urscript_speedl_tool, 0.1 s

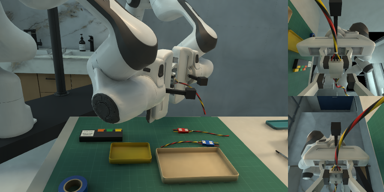R 93 163 577, 58 0 81, 0 100 0, 23. L 86 164 611, -68 0 -73, 0 -100 1, 42. Camera 370, 2 35 94, 100 -5 0

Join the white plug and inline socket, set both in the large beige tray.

speedl(in_tool([0.019, 0.001, -0.009, 0.00, 0.00, 0.00]), a=5) # right
rq_move(254) # right
speedl(in_tool([-0.006, 0.008, -0.128, 0.00, 0.00, 0.00]), a=5) # left
rq_move(120) # left
